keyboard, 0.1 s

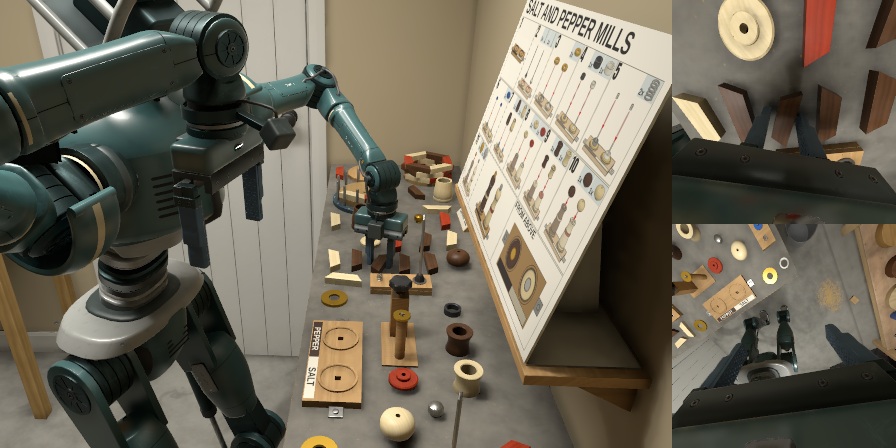R -126 295 560, 0 100 0, -36 0 -93, 110. L 98 646 1079, 0 100 -1, 92 0 -40, 36. Base. Camera 662, 0 45 89, 100 0 0

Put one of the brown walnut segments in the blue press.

L> x36
